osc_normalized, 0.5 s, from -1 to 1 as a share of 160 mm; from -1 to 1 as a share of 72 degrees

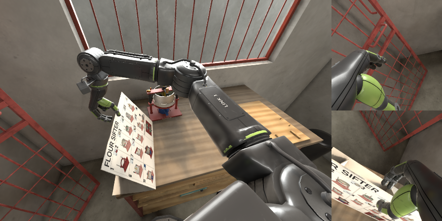R 519 -25 282, -19 -44 -88, 34 81 -48, 30, tips 15 24 124, 24 70 125, 6 70 125, -10 40 66, -21 39 60. L 375 345 415, 1 0 -100, -98 -17 -1, 96, tips 15 12 123, 21 -106 124, 4 -106 125, -13 -107 122, -28 -104 102. Base. Head -29 42. Camera 96 -39 641, 65 -36 -67, -49 -87 0

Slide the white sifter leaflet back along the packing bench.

[-0.014, -0.034, -0.150, -0.004, -0.005, 0.004, 0.37, 0.000, 0.000, 0.000, 0.000, 0.000, 0.000, 0.000, 0.000, 0.000, 0.000, 0.000, 0.000, 0.000, 0.000, 0.000, 0.000, 0.000, 0.000, 0.000, 0.000, 0.000, -1.00, 0.000, 0.000, 0.000, 0.000, 0.000, 0.000, 0.000, 0.000, 0.000, 0.000, 0.000, 0.000, 0.000, 0.000, 0.000, 0.000, 0.000, 0.000, 0.000, 0.000]
